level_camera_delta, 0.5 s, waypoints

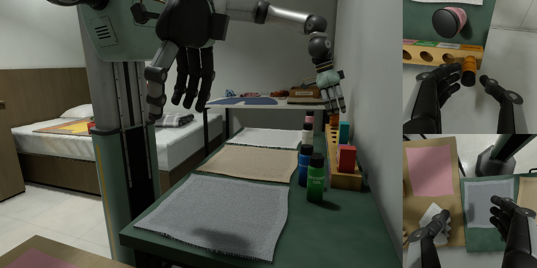R -44 50 387, -24 97 10, 40 0 92, 78, tips 0 -49 145, 23 47 147, 0 47 147, -23 47 147. L 488 175 938, 25 96 -15, 41 4 91, 38, tips 0 28 144, 23 -26 146, 0 -28 147, -23 -26 146. Base. Camera 1121, -1 25 97, 100 5 0

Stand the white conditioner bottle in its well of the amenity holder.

R500500500499500498501t500499500i500500500m500500500r500500500 L500478499500500500499t500500500i500500500m500501500r500500500 B500500500
